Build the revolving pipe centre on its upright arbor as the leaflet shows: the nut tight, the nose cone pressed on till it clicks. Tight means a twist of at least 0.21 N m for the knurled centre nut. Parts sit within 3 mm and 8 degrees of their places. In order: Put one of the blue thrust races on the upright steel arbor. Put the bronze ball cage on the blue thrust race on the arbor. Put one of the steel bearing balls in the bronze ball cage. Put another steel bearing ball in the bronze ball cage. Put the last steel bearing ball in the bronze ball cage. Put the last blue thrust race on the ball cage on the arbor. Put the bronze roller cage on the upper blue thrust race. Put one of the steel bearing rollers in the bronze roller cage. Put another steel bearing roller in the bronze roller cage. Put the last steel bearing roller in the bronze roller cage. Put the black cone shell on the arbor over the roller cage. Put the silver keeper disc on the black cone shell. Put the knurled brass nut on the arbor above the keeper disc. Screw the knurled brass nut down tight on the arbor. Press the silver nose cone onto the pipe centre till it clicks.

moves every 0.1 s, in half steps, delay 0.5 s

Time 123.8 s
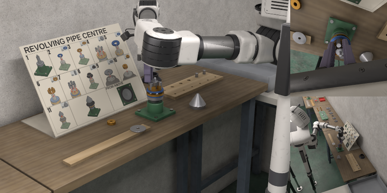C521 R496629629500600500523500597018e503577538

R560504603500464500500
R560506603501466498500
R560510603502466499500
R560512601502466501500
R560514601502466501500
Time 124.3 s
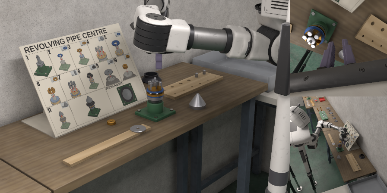C521 R507624647500600500503500600018e498572553

R560518601500466500500
R559522600500464500500
R559524600502464501500
R557530598502466501500
R556540595502466501500
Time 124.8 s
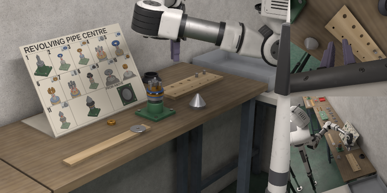C521 R524626675500600500469500595018e497568589

R549552583502468501500
R539560566502470501500
R520554540502478501500
R508540517502488501500
R499520502
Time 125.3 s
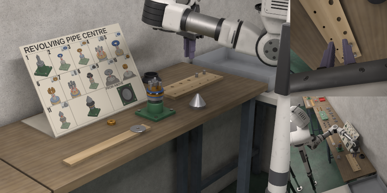C521 R539633701500600499441501581018e506571617

hold
hold
R500500500
hold
hold
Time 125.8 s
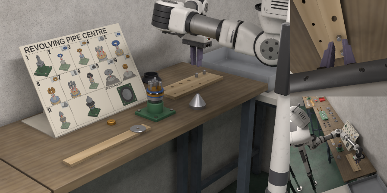C521 R545645710500600500428500570018e511576627

R500516500500500500504
R500532500
R500542500
R500536500
R500526500
R500514500
R500506500
hold
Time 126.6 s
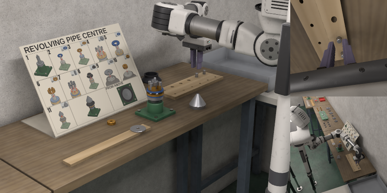C521 R545648710500600500428500570018e510578627

hold
hold
R500500500500500500485
hold
hold
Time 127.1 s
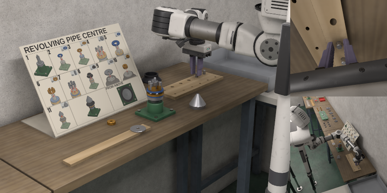C521 R545654710500600500428500570022e511581627

hold
hold
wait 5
R499484498500498500500
R497456495500492500500
R489430480500484500500
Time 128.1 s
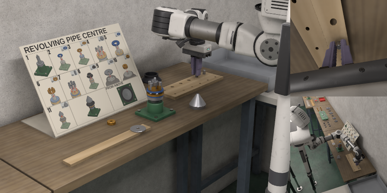C521 R545654710500600500428500570011e510581627

R479418455500476500500
R467422429501470498500
R459434413499468498500
R455446403498468499500
R454456399498468499500
R453462397498468499500
